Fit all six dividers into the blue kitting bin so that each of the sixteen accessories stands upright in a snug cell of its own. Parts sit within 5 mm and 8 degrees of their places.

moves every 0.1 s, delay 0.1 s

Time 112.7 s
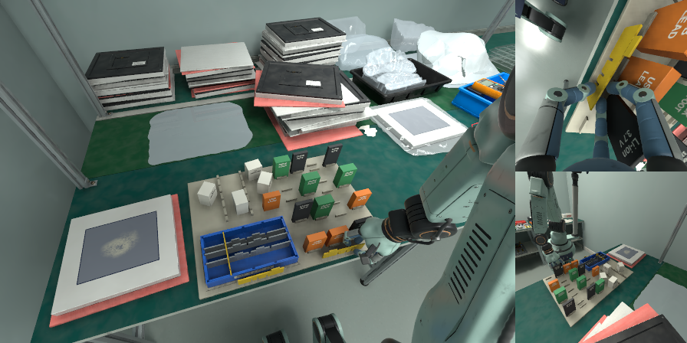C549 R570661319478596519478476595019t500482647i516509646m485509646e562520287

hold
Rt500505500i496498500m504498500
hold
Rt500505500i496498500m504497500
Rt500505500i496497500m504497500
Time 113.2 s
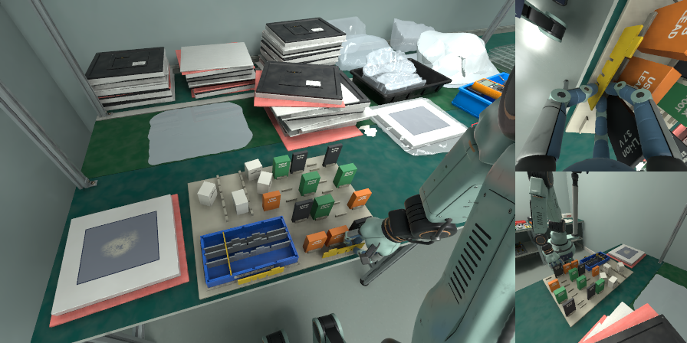C549 R570661319478596519478476595012t500487647i513507647m488507647e562520287

Rt500505500i496497500m504497500
Rt500501500i495497500m505497500
Ri495497499m505497499
Ri494496499m506496499
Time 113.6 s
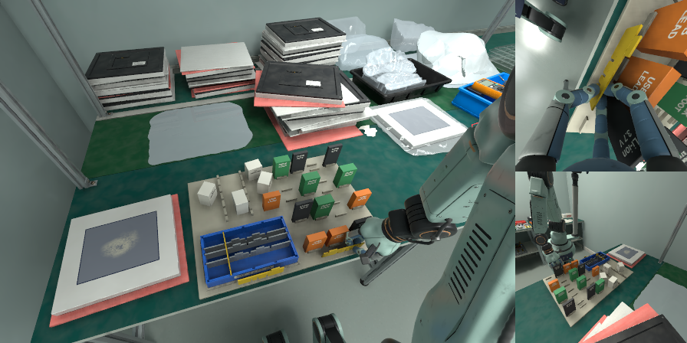C549 R570661319478596519478476595005t500489647i509505647m491505647e562520287

Rt500505498i496498498m504497498
Rt500509496i493495495m508495495
Rt500513494i488493491m512493491
Rt500513493i487492490m513492490
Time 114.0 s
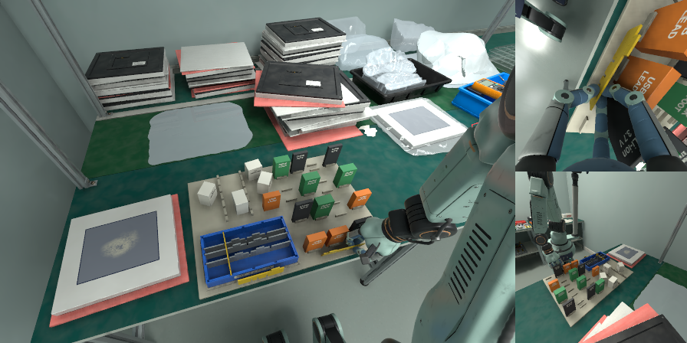C549 R570661319478596519478476595001t500489647i507504647m494504647e562520287

R500499500i487492491
R500494500t500512494m512492492
R500487500
R500477499
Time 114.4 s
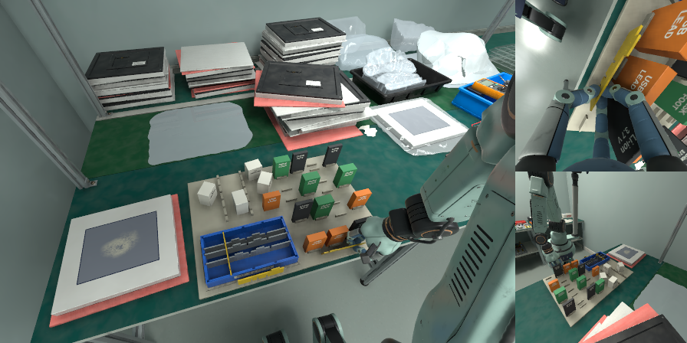C549 R570659319478596519478476595000t500490647i506504646m494504646e562519285

R500468499
R499464500500499500500
R496464501500497500500
R486467502498492500500
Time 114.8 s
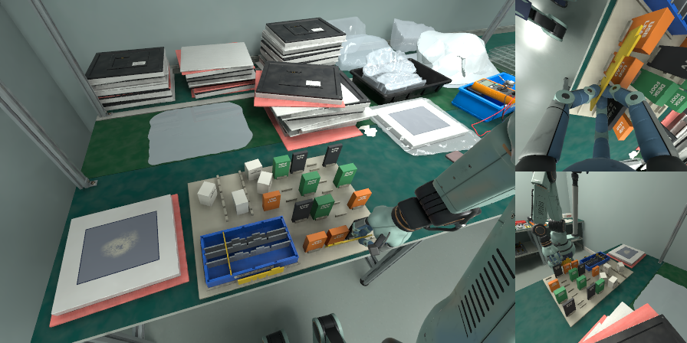C549 R569645319478596519477476594000t500490647i506504646m494504646e555513273

R475473503497485500500
R463484504496478499500
R455496505496473498500
R450502506496471498500
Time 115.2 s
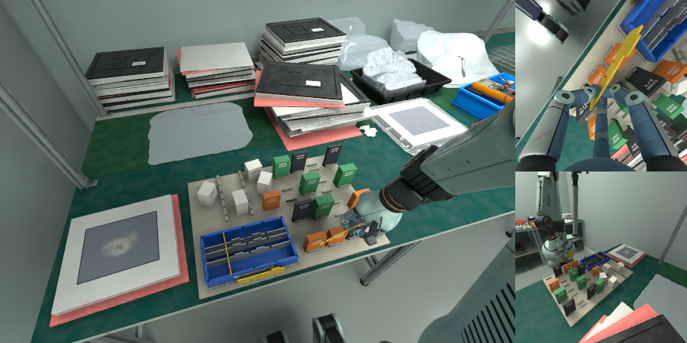C549 R557636320476597509453481586000t500490647i506504646m494504646e548509264

R445503506495469498500
R445503505496468497500
R444503506497467497500
R444503506497468496500
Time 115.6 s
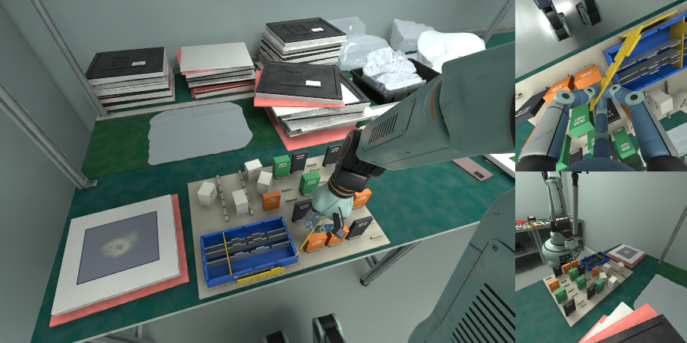C549 R533637322482598492418489556000t500490647i506504646m494504646e546511268

R444504505497468496500
R444504505498468496500
R445504505499469496500
R449504504499471496500
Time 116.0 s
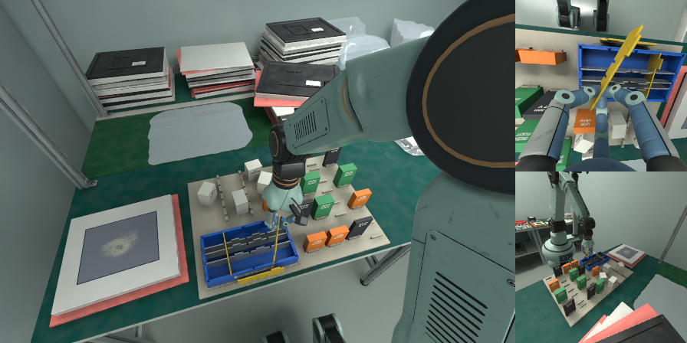C549 R509638325496598483401498511000t500490647i506504646m494504646e538515278

R454505503500474497500
R464511503500479498500
R474518502500485498500
R485519501501492499500
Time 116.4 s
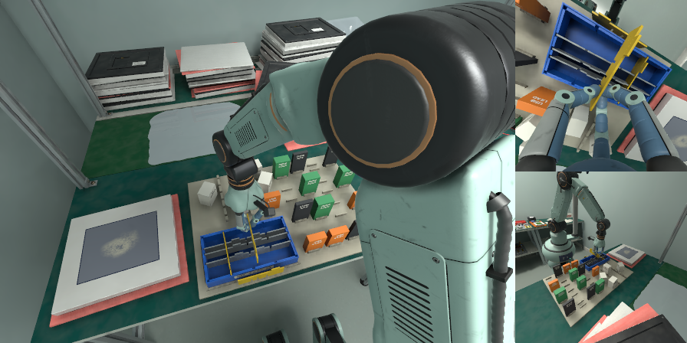C549 R492642326508598483403504475000t500490647i506504646m494504646e526522285

R494516500
R500509500500499501500
R501503500
hold
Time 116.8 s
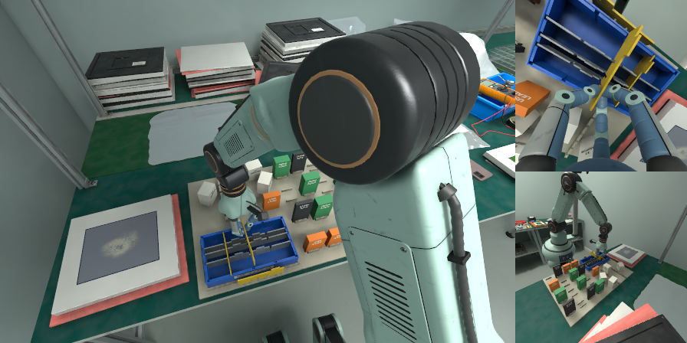C549 R489648326510598484405504470000t500490647i506504646m494504646e521526289

hold
R500504499500502501500
R501507499499503503500
hold
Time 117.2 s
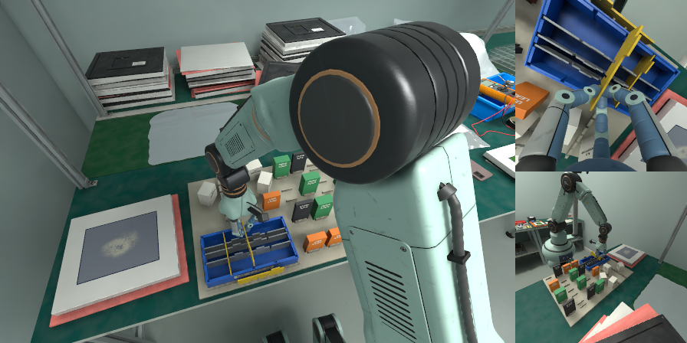C549 R489649326508598483404503472000t500490647i506504646m494504646e521526289

hold
hold
R499505500
R499510501
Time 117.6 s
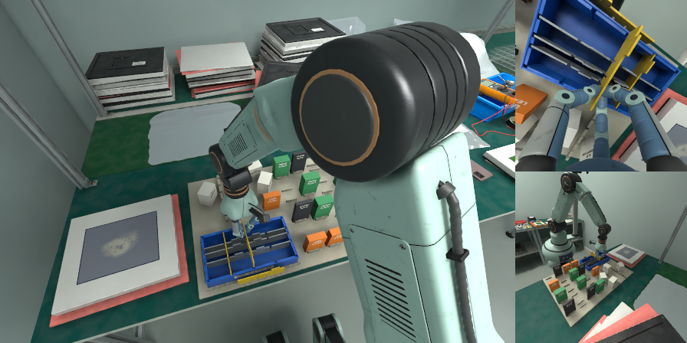C549 R489649326506598483404501473000t500490647i506504646m494504646e522526289

R499512500501500500500
R500513499503500501500
R500511499
R500509500500501500500
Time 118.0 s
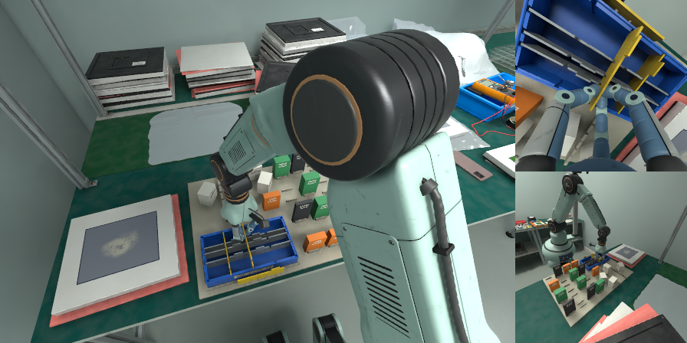C549 R489655326506599485404501473000t500490647i506504646m494504646e520528291

hold
R500503500499500500500
hold
hold
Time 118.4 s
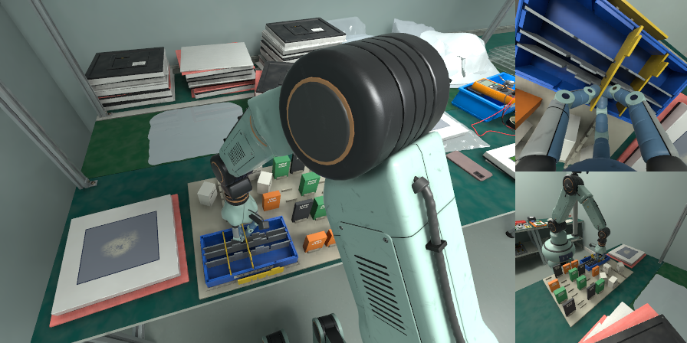C549 R489656326506599484404501473000t500491646i506505646m494505646e520529292

hold
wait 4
Rt500506497i493495496m507495496
Rt500501500i499500500m501499500
Rt500498500i502501500m498501500
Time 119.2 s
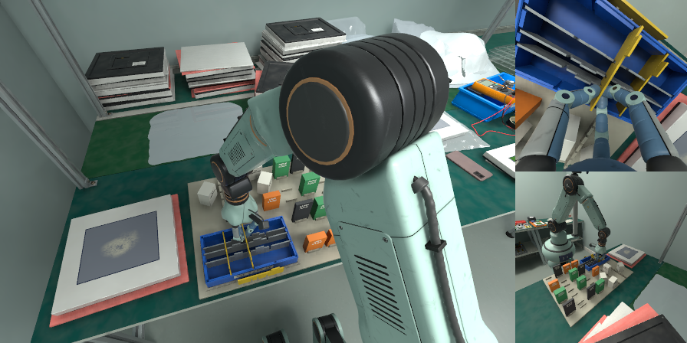C549 R489656326506599484404501473001t500491646i506505646m494505646e520529292

Rt500496500i504502500m497502500
Rt500495500i504502500m496502499
hold
Rt500499500i504502501
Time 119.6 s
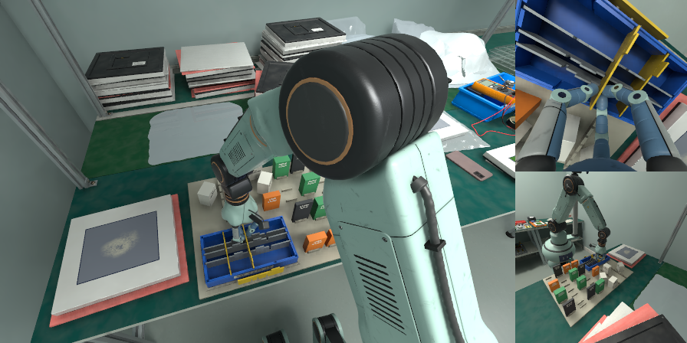C549 R489656326506599484404501473007t500486647i508506645m491507646e520529292

Ri504503501
R500498499i504503502
R500492499i505503502
R500487500i502502501
R500484501i501500500m499500500
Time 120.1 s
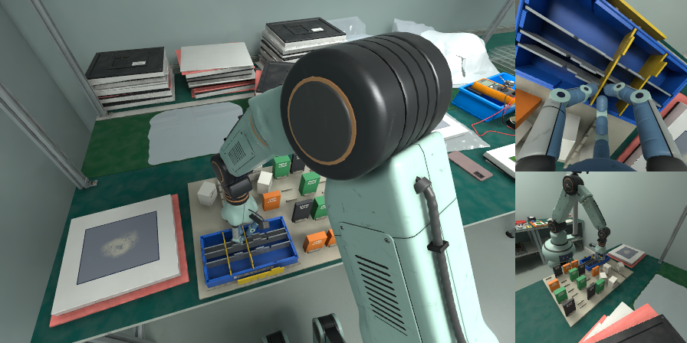C549 R489655326506599484404501473011t500486647i512508646m489508646e520528291

R499487501m498500501
R499494500
hold
Rt500499500m499500500
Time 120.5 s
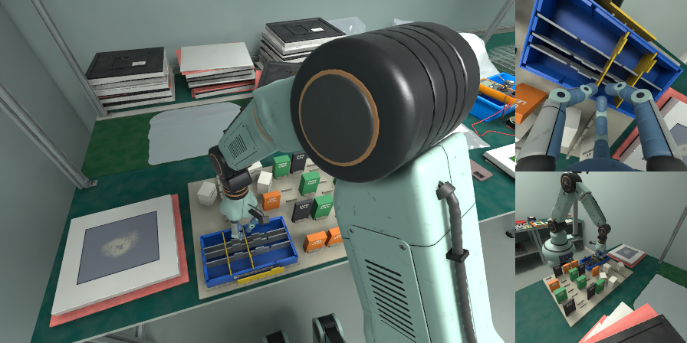C549 R489650326506599484404501473013t500486647i512508646m488508647e522526289

hold
R500497500t500489500i510505501m490505500
R500491500t500485500i513507500m487507500
R502485497501495500500t500488500
R506482493501486500500
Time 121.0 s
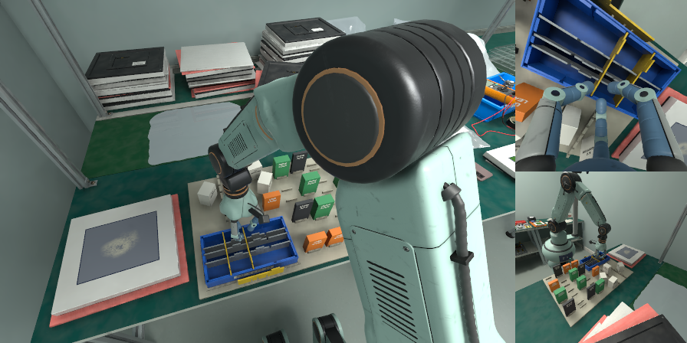C549 R489648326506599484404501473029t500476647i519511647m481511647e522525288

R510484489502478501500
R514492487502472502500
R515499485502470502500
R515501484502468502500
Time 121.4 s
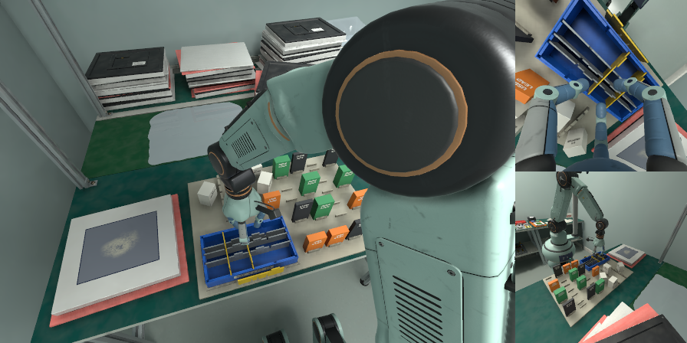C549 R493642322508599489416501446042t500471647i525515646m475515647e526520281

R515501484502468502500
R516501484502468503500
R515501485501468503500
R515501485501468503500
